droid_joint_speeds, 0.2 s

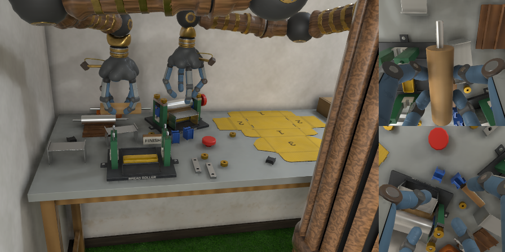R joints -2 72 -82 81 70 -95 0, 616 216 188, 0 -1 -100, 17 99 -1, 54, tips 0 -37 179, 67 0 178, 0 37 179, -67 0 179. L joints 77 86 -105 112 79 -78 -108, 578 468 168, 2 1 -100, 81 58 2, 50, tips 0 35 177, 35 -5 177, 4 -34 176, -33 4 177. Torso joints 413. Base. Camera -489 649 594, 84 -35 -41, -36 -93 6

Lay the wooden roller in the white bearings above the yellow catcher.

[0.00, -0.01, 0.00, -0.01, 0.00, 0.01, 0.00, 0.72, 0.000, 0.000, 0.000, 0.000, 0.000, 0.000, 0.000, 0.000, 0.000, 0.000, 0.000, 0.000, 0.35, 0.12, -0.02, 0.77, -0.06, -0.06, 0.40, 0.82, 0.000, 0.000, 0.000, 0.005, 0.011, 0.000, -0.005, 0.002, -0.002, 0.000, -0.006, 0.000, 0.005, 0.000, 0.000, 0.00]
